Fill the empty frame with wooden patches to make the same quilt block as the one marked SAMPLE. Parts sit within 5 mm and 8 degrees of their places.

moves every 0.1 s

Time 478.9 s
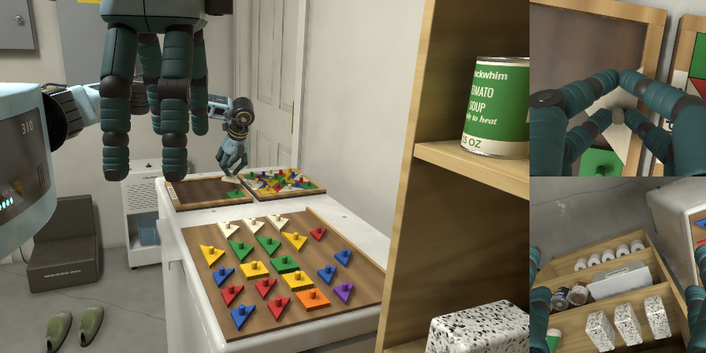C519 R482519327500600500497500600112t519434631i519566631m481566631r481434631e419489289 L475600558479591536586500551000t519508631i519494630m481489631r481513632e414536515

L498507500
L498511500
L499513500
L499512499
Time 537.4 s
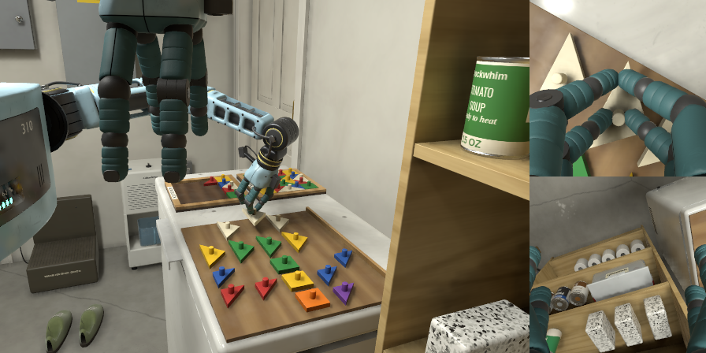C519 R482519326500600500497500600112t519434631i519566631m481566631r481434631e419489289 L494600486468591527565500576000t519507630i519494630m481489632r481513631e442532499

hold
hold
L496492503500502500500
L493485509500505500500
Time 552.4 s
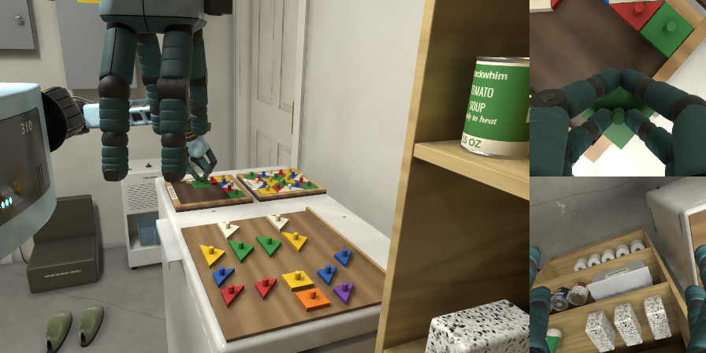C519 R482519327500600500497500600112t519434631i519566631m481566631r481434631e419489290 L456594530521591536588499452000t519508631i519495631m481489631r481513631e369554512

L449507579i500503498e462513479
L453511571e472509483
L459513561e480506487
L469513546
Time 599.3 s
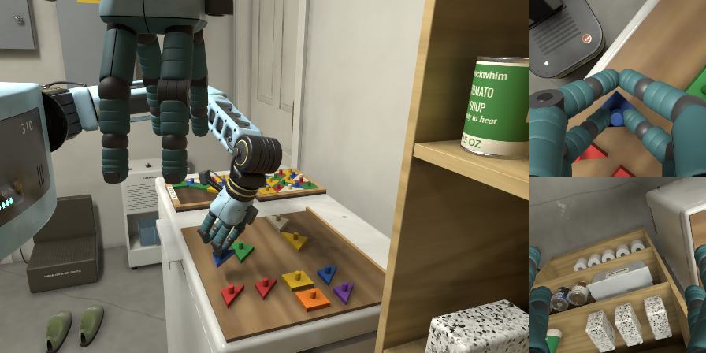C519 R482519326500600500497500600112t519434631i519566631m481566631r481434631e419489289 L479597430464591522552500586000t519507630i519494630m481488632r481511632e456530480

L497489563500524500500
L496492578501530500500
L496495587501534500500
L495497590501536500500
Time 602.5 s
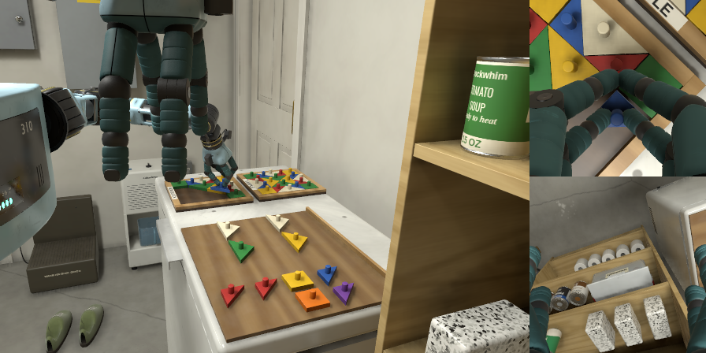C519 R482519327500600500497500600112t519434631i519566631m481566631r481434631e419489290 L473602539519591538589500455000t519507630i519494630m481488632r481511632e386546518

L499512500
L499510499
L500508499
L501506499
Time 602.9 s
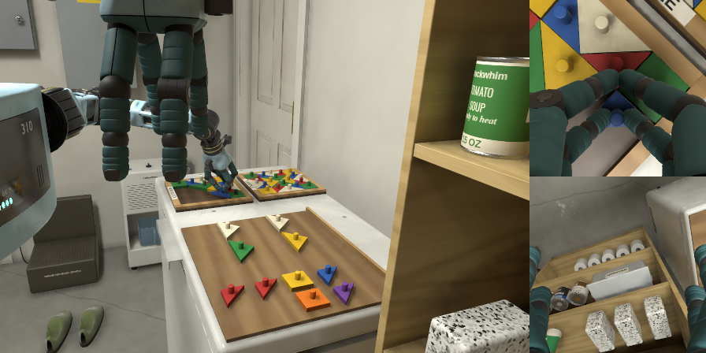C519 R482519327500600500497500600112t519434631i519566631m481566631r481434631e419489290 L473606539519591538589500455000t519507630i519494630m481488632r481511632e386545518

L501504499
L500503499
hold
hold
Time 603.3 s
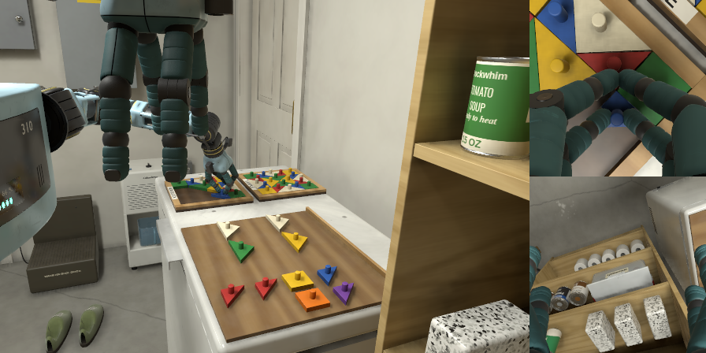C519 R482519327500600500497500600112t519434631i519566631m481566631r481434631e419489290 L473608539519591538589500455000t519507630i519494630m481488632r481511632e387545518

hold
Lm500508497
Lt500502500i500499500m500505498r500496498
Lt500508501i500492501m500498499r500503499
Lt500511501i500487501m500493499r500507499
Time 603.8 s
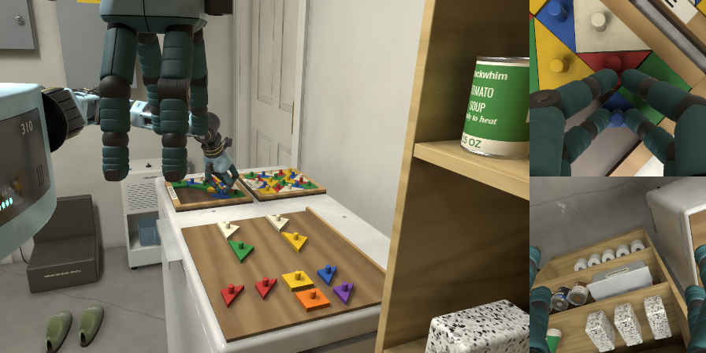C519 R482519327500600500497500600112t519434631i519566631m481566631r481434631e419489290 L473608539519591538589500455005t519512631i519490631m481487631r481513631e387545518

Lt500510500m500493499r500508499
Lm500494500
Lm500497500r500503500
Lm500499500
hold
L499498499
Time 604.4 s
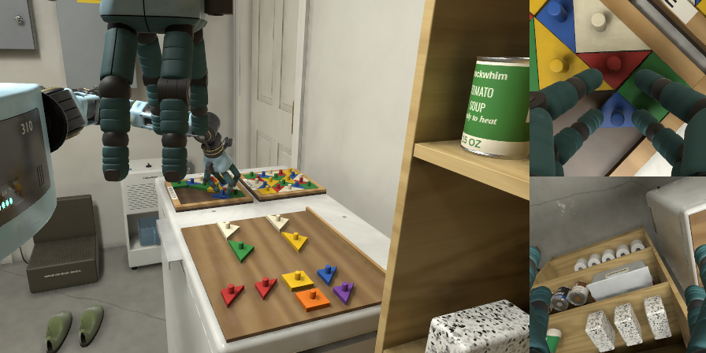C519 R482519327500600500497500600112t519434631i519566631m481566631r481434631e419489290 L473608539519591538589500455022t519520631i519481631m481480631r481520631e387545518

L499497499
L499492499
L500486499
L502479496500502500500
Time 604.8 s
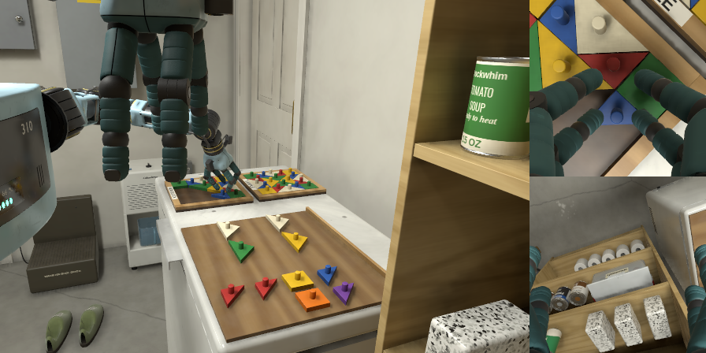C519 R482519327500600500497500600112t519434631i519566631m481566631r481434631e419489290 L473605538519591538589500455022t519520631i519481631m481480631r481520631e387545518

L506474492500504500500
L515472481500510500500
L525473469500517500500
L537478455500525500500
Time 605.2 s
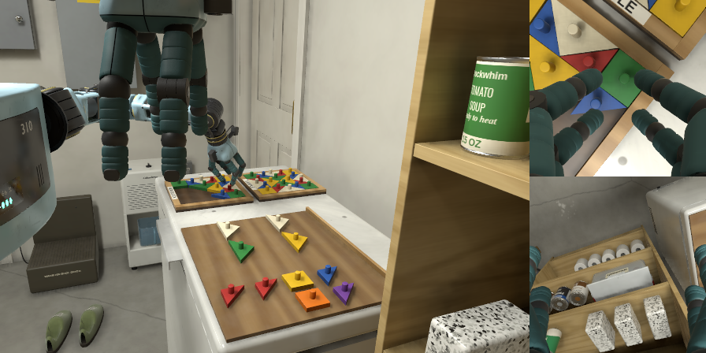C519 R482519327500600500497500600112t519434631i519566631m481566631r481434631e419489290 L479597532524591535583500444022t519520631i519481631m481480631r481520631e389544518

L546484445500531500500
L551490439500535500500
L552495436500537500500
L553501434500538500500e549480490
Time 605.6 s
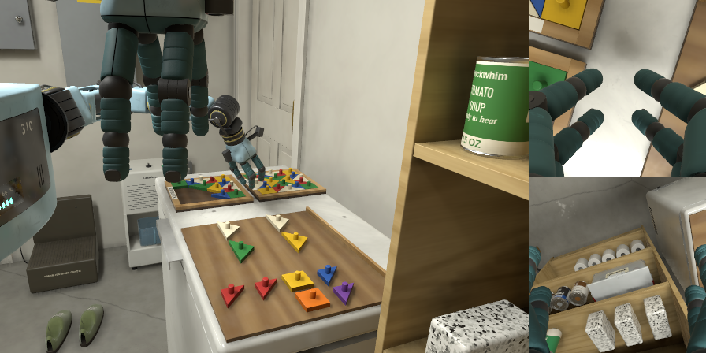C519 R482519327500600500497500600112t519434631i519566631m481566631r481434631e419489290 L497594514534591524556501417023t519520631i519481631m481480631r481520631e401539518

L552506435499537499500e551480487
L547510441499534499500
L539512450499529499500
L529512462500522499500
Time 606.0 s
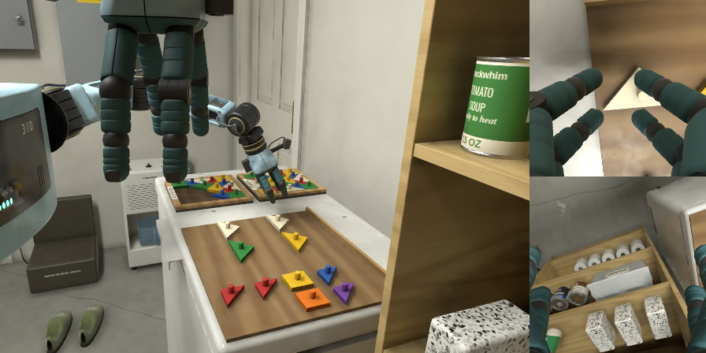C519 R482519326500600500497500600112t519434631i519566631m481566631r481434631e419489290 L512597496540591510523501403023t519520631i519481631m481480631r481520631e417533514

L519512474500515499500
L510508485
L504504493499504499500
L501501497
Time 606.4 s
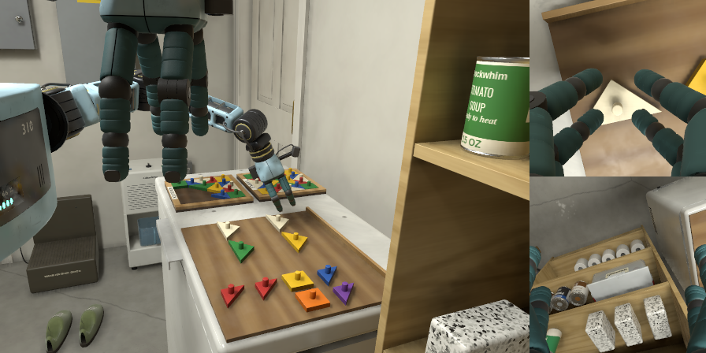C519 R482519326500600500497500600112t519434631i519566631m481566631r481434631e419489289 L517600491542591506513500401023t519520631i519481631m481480631r481520631e423533512

hold
hold
hold
L499508500
L498516501
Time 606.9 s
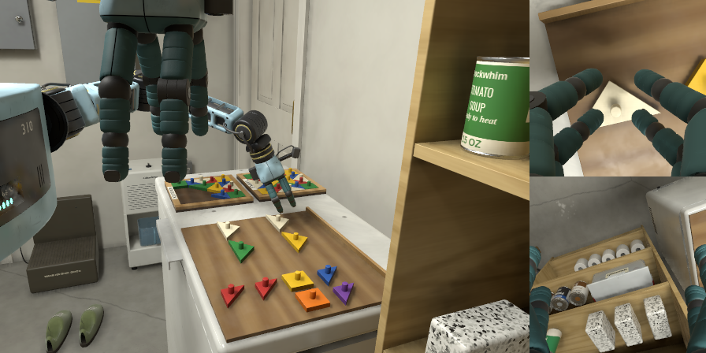C519 R482519326500600500497500600112t519434631i519566631m481566631r481434631e419489289 L517601491542591505513500401023t519520631i519481631m481480631r481520631e423533512

L498521501
L499520501
L499515501
hold
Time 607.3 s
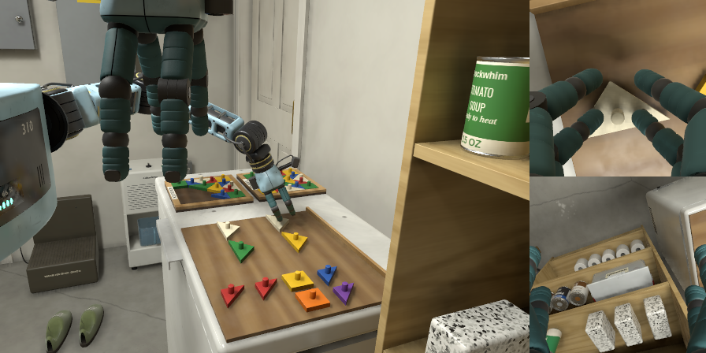C519 R482519326500600500497500600112t519434631i519566631m481566631r481434631e419489289 L517607491542591505513500401023t519520631i519481631m481480631r481520631e424534512

hold
Lt500496500i500506499m500505500r500495500
hold
Lt500496500i500506500m500505500r500495500
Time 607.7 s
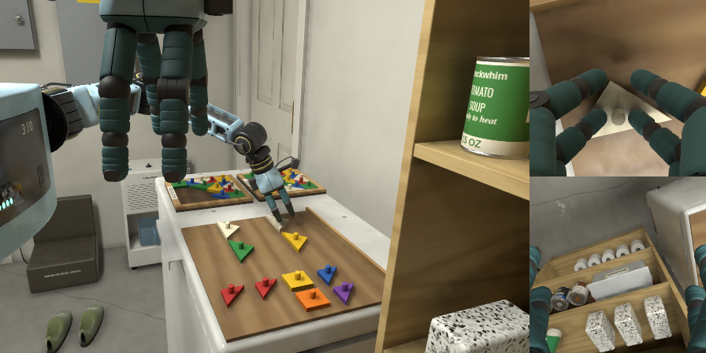C519 R482519326500600500497500600112t519434631i519566631m481566631r481434631e419489289 L517608491542591505513500401016t519517631i519484631m481483631r481517631e424535512

Lt500496500i500505500m500505500r500495500
Lt500496500i500504500m500505500r500495500
Lt500496500i500505500m500505500r500495500
Lt500496500i500505500m500501500r500499500
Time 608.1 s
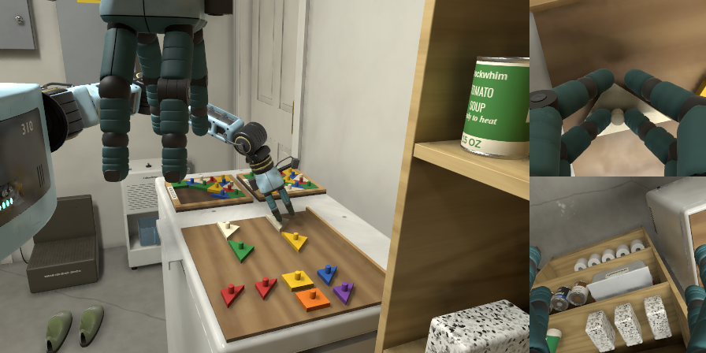C519 R482519326500600500497500600112t519434631i519566631m481566631r481434631e419489289 L517608491542591505513500401005t519512631i519490631m481487632r481513632e424535512

Lt500496500i500505500m500500499r500500499
Lt500496500i500505500m500500499r500500499
Lt500496500
Lt500496500
Lt500499499i500503498m500503499r500498499
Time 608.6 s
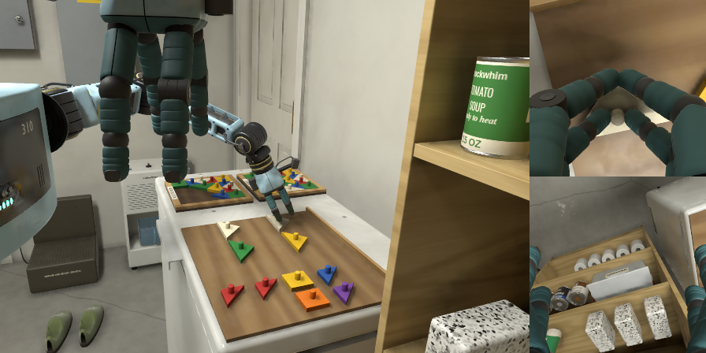C519 R482519326500600500497500600112t519434631i519566631m481566631r481434631e419489289 L517608491542591505513500401000t519508631i519494632m481487631r481513631e424535512

L499498499t500498498i500506497m500505498r500495498
L499492499
L499485499t500497499m500505499r500495499
L499479500m500505499r500495499
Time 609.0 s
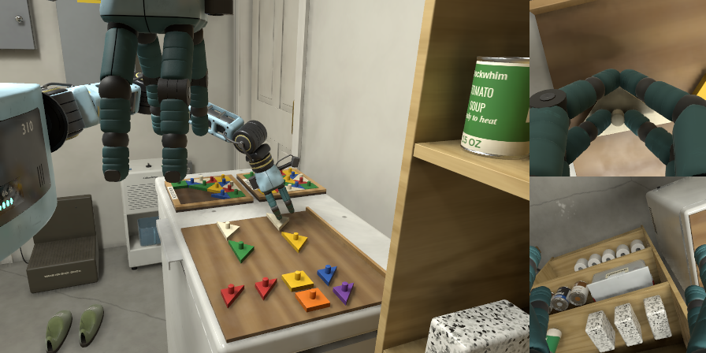C519 R482519326500600500497500600112t519434631i519566631m481566631r481434631e419489289 L517606491542591505513500401000t519508630i519495631m481488631r481513630e424534512

L499477500
L499482500
hold
hold
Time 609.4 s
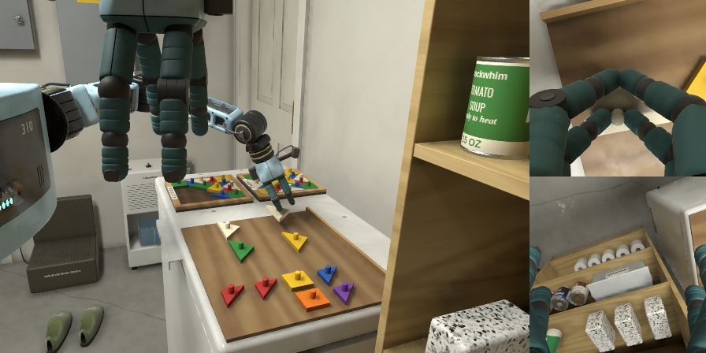C519 R482519326500600500497500600112t519434631i519566631m481566631r481434631e419489289 L517601491542591505513500401000t519508631i519495631m481488631r481512631e422533512

L499498499
hold
Lt500498499
L497495501500498500500
L494488504500495500500i500504498
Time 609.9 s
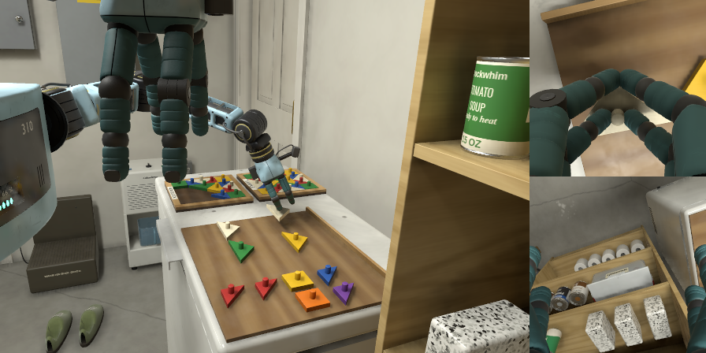C519 R482519326500600500497500600112t519434631i519566631m481566631r481434631e419489289 L516600491542591505513500401000t519508631i519495631m481488631r481512631e422533512

L486483511500488500500
L475483521501477500500
L462487533501465500500
L449490544500453500500
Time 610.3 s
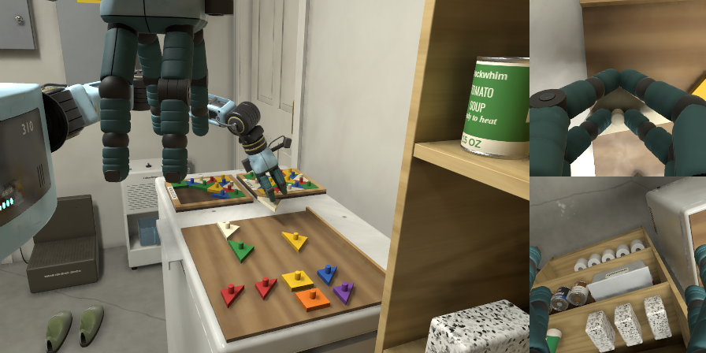C519 R482519326500600500497500600112t519434631i519566631m481566631r481434631e419489289 L510595497540591514534500406000t519508631i519495631m481488631r481512631e416534515

L440494551500445500500
L435496554500440500500
L432500555501439501500
L431504554501438501500t500498499
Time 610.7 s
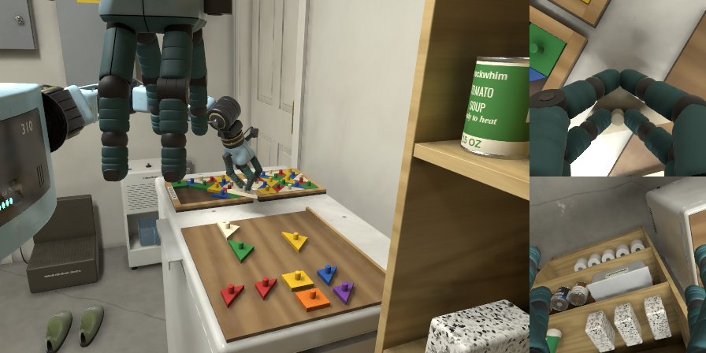C519 R482519327500600500497500600112t519434631i519566631m481566631r481434631e419489289 L489594513525591534582499443000t519508631i519495631m481488631r481512631e403538518

L434509551501441501500
L441512545501447501500
L452513535501458501500e481510499
L465513525501469501500e487510499
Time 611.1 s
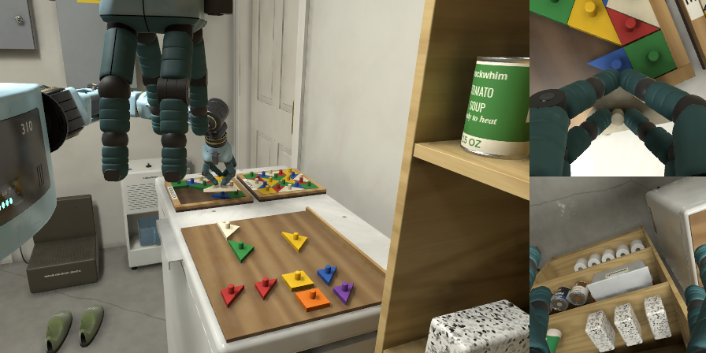C519 R482519327500600500497500600112t519434631i519566631m481566631r481434631e419489290 L469597528501591542600499499000t519508630i519495631m481488631r481512631e393542518

L478510515501480501500e493506500
L488506508
L494503503
hold
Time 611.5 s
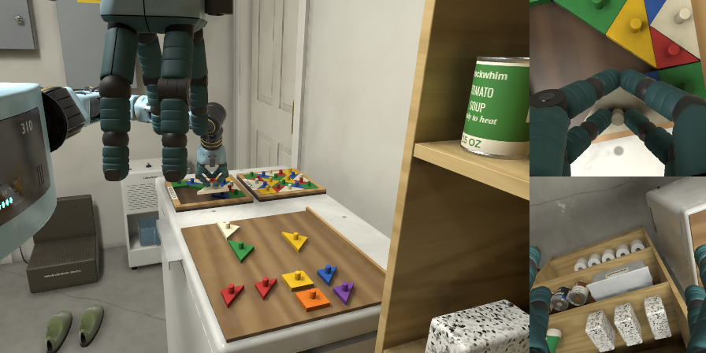C519 R482519327500600500497500600112t519434631i519566631m481566631r481434631e419489290 L464600532493591542599500516000t519508630i519495631m481488631r481512631e391544518

hold
hold
L499505499i500503498
L499510499t500499499
L499514500
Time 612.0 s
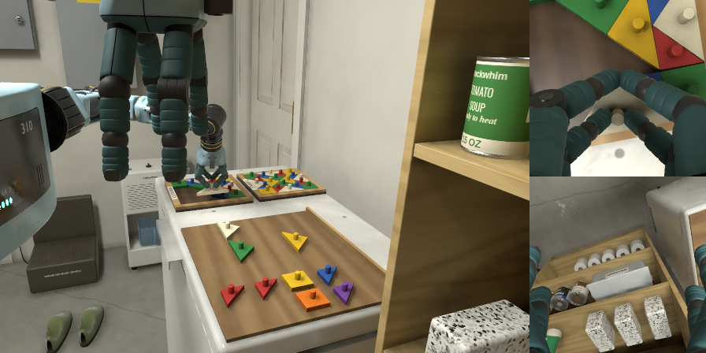C519 R482519327500600500497500600112t519434631i519566631m481566631r481434631e419489289 L463601532493590542599500516000t519508630i519495630m481488631r481512631e392543518

L499514500
L499513500
L499510499
L500508499t500498500
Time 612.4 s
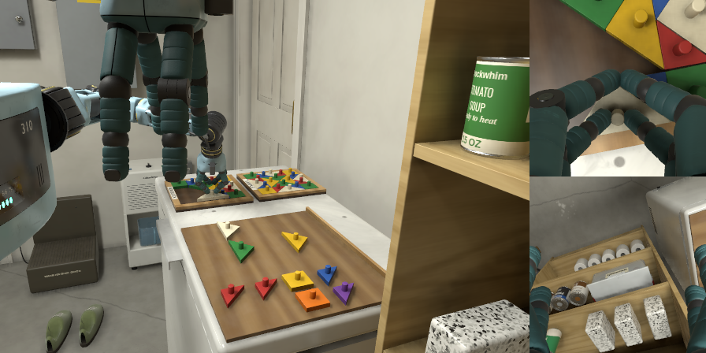C519 R482519327500600500497500600112t519434631i519566631m481566631r481434631e419489289 L464606532493590542599500516000t519509630i519495630m481488631r481512631e392543518

L501506498
L502504498
L501503499t500498499
L501501499i500504499
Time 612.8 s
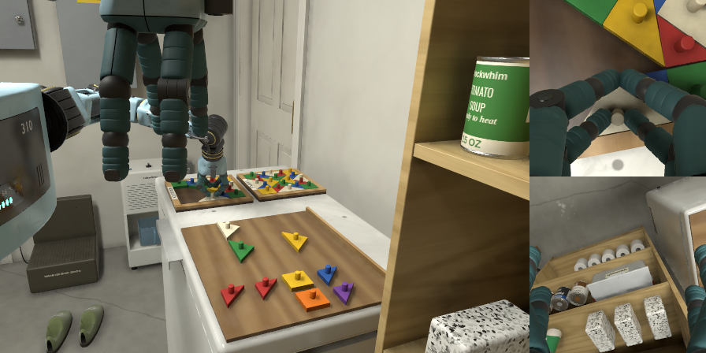C519 R482519327500600500497500600112t519434631i519566631m481566631r481434631e419489289 L464608532493590542599500516000t519508630i519495630m481488631r481512631e393543518

hold
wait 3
Lt500502500i500499500m500502499r500498499
L499499499t500508501i500490501m500497500r500504500
L499498500t500511501i500485501m500493500r500507500
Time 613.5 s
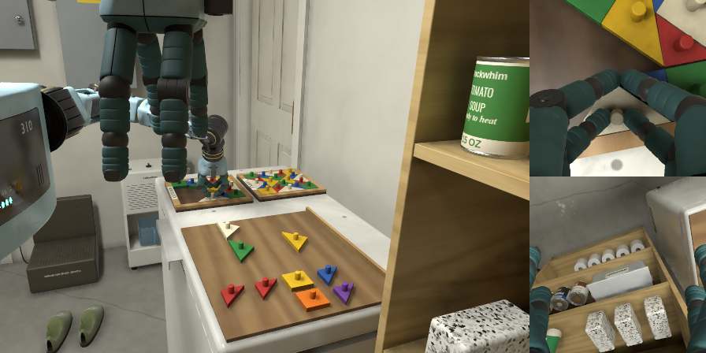C519 R482519327500600500497500600112t519434631i519566631m481566631r481434631e419489290 L464608532493591542599500516001t519511631i519493631m481487631r481513631e394543518

L499492500t500510500i500486500r500507500
L499486499t500505500m500495500
L501478495500501500500i500496500
L504473490500503500500i500499500m500499500
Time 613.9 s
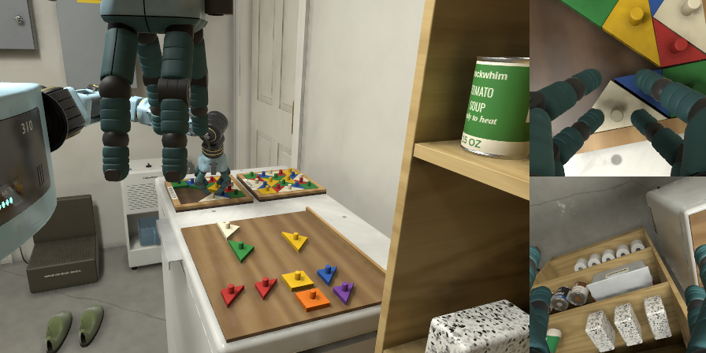C519 R482519327500600500497500600112t519434631i519566631m481566631r481434631e419489289 L465604531493591542599500516024t519520631i519480631m481481631r481519631e393543518

L510472477500509500500
L518473463500515500500
L526478447500522500500
L533483435500528500500
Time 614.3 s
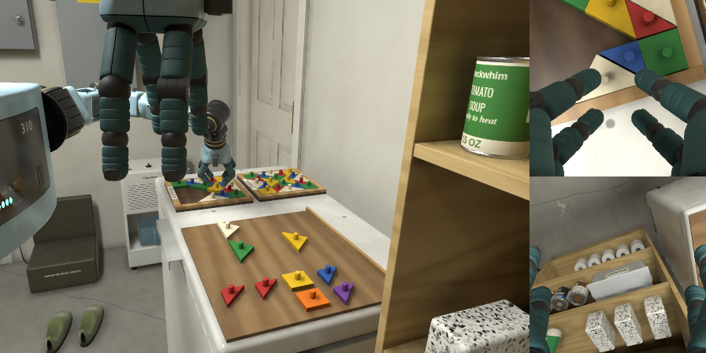C519 R482519327500600500497500600112t519434631i519566631m481566631r481434631e419489289 L469597524498591542600500505024t519520631i519480631m481480631r481520631e397541518

L536490427500531500500
L537495423500533500500
L538498421499533500500
L538500420499533500500
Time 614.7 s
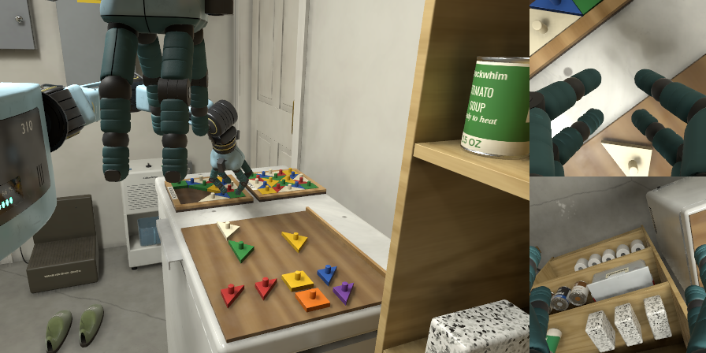C519 R482519326500600500497500600112t519434631i519566631m481566631r481434631e419489289 L482593502512590542596500472024t519520631i519480631m481480631r481520631e412535516

L538500420499534500500
L538500419499534500500e553483471
L538500419499534500500
L538500419499533499500
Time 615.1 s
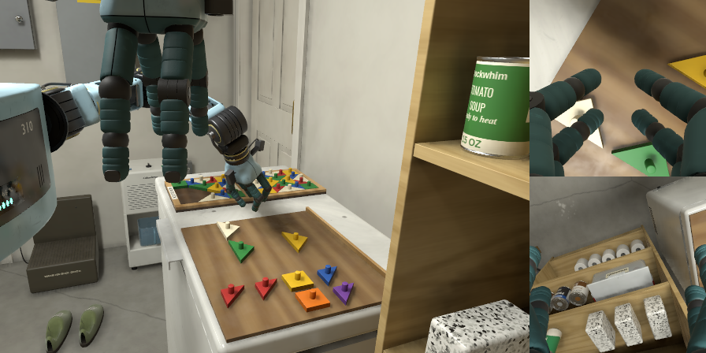C519 R482519326500600500497500600112t519434631i519566631m481566631r481434631e419489290 L498594473527590533576501435024t519520631i519480631m481480631r481520631e429530508

L538499420499533499500
L537500419498534499500
L537503419498534500500e541497454
L537507420499534499500
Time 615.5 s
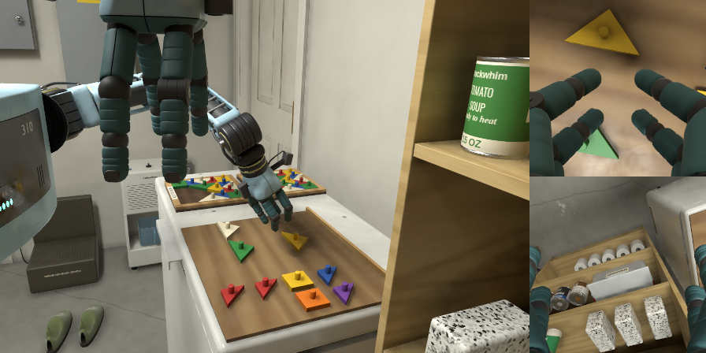C519 R482519326500600500497500600112t519434631i519566631m481566631r481434631e419489290 L510594451535591523552501415024t519520631i519480631m481480631r481520631e445528495

L533511428499530499500
L528513438499526499500
L520513454499520499500
L514511469499514499500
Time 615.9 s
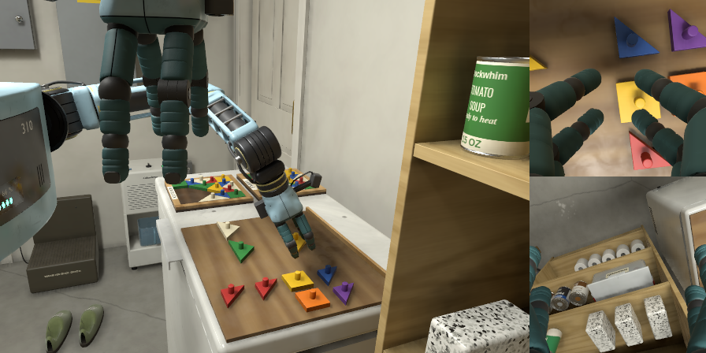C519 R482519326500600500497500600112t519434631i519566631m481566631r481434631e419489289 L521597429540591510523501403024t519520631i519480631m481480631r481520631e455529482

L508508483
L504504492
hold
hold
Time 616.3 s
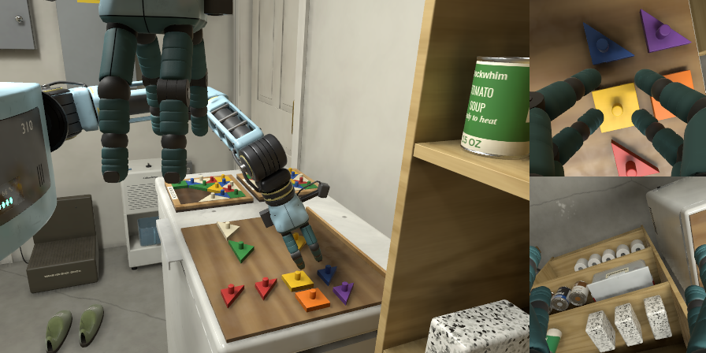C519 R482519326500600500497500600112t519434631i519566631m481566631r481434631e419489289 L524600422541591506514501401024t519520631i519480631m481480631r481520631e456531479

hold
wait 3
L499500502
hold
hold
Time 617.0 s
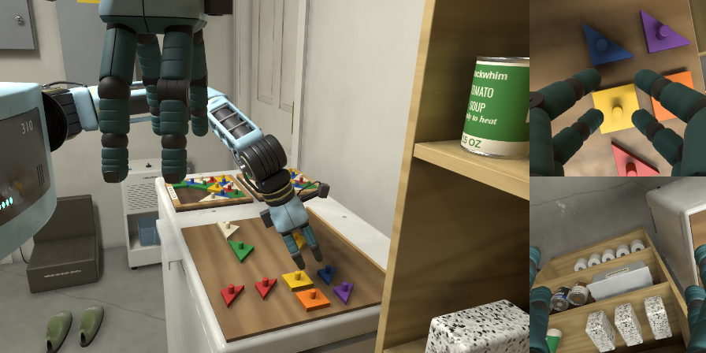C519 R482519326500600500497500600112t519434631i519566631m481566631r481434631e419489289 L524600423542591506513500401024t519520631i519480631m481480631r481520631e456531479

hold
hold
L498507501
L497515501
L497521501
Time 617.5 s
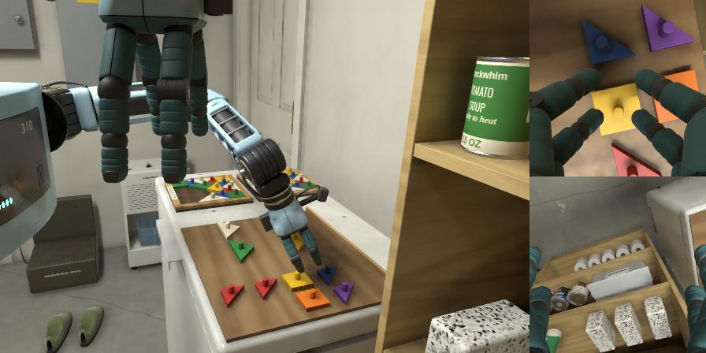C519 R482519326500600500497500600112t519434631i519566631m481566631r481434631e419489289 L524603423542591506514500401024t519520631i519480631m481480631r481520631e456532479

L498521501
L499515501
L499508501
hold
